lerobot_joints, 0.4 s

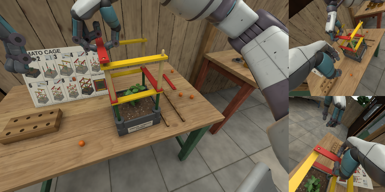R joints 130 54 -65 114 112 -77 -14, 623 -119 355, 3 2 -100, 22 97 3, 8, tips 25 37 133, 27 75 135, 9 55 79. L joints 138 52 -61 131 99 -84 39, 519 77 395, 0 0 -100, -71 70 0, 36, tips 21 -30 153, 34 -86 154, 9 -86 155. Torso joints 280. Base. Head -32 43. Camera 248 -44 494, 62 -39 -68, -53 -85 0
{"right_j1.pos": 130.1, "right_j2.pos": 54.4, "right_j3.pos": -65.0, "right_j4.pos": 113.9, "right_j5.pos": 112.5, "right_j6.pos": -76.6, "right_j7.pos": -13.6, "right_grip.pos": 7, "right_thumb_x.pos": 25.3, "right_thumb_y.pos": 36.7, "right_thumb_z.pos": 132.7, "right_index_x.pos": 27.3, "right_index_y.pos": 75.2, "right_index_z.pos": 135.0, "right_middle_x.pos": 8.7, "right_middle_y.pos": 55.5, "right_middle_z.pos": 78.9, "left_j1.pos": 137.9, "left_j2.pos": 52.4, "left_j3.pos": -60.5, "left_j4.pos": 131.2, "left_j5.pos": 98.8, "left_j6.pos": -84.4, "left_j7.pos": 39.3, "left_grip.pos": 30, "left_thumb_x.pos": 21.3, "left_thumb_y.pos": -29.8, "left_thumb_z.pos": 153.1, "left_index_x.pos": 34.1, "left_index_y.pos": -85.8, "left_index_z.pos": 154.4, "left_middle_x.pos": 9.0, "left_middle_y.pos": -86.3, "left_middle_z.pos": 154.8, "t1.pos": 279.6, "forward.pos": 0.0, "left.pos": 0.0, "turn_left.pos": 0.0, "pan.pos": -32.3, "tilt.pos": 43.2}

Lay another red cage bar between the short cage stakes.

{"right_j1.pos": 129.0, "right_j2.pos": 54.8, "right_j3.pos": -65.1, "right_j4.pos": 114.6, "right_j5.pos": 111.7, "right_j6.pos": -75.9, "right_j7.pos": -13.8, "right_grip.pos": 9, "right_thumb_x.pos": 25.3, "right_thumb_y.pos": 35.6, "right_thumb_z.pos": 132.7, "right_index_x.pos": 27.1, "right_index_y.pos": 76.3, "right_index_z.pos": 135.1, "right_middle_x.pos": 8.8, "right_middle_y.pos": 55.5, "right_middle_z.pos": 78.9, "left_j1.pos": 137.9, "left_j2.pos": 52.4, "left_j3.pos": -60.5, "left_j4.pos": 131.2, "left_j5.pos": 98.8, "left_j6.pos": -84.4, "left_j7.pos": 39.3, "left_grip.pos": 30, "left_thumb_x.pos": 21.2, "left_thumb_y.pos": -30.3, "left_thumb_z.pos": 153.1, "left_index_x.pos": 34.0, "left_index_y.pos": -85.9, "left_index_z.pos": 154.4, "left_middle_x.pos": 8.9, "left_middle_y.pos": -86.2, "left_middle_z.pos": 154.9, "t1.pos": 279.6, "forward.pos": 0.0, "left.pos": 0.0, "turn_left.pos": 0.0, "pan.pos": -32.1, "tilt.pos": 43.1}
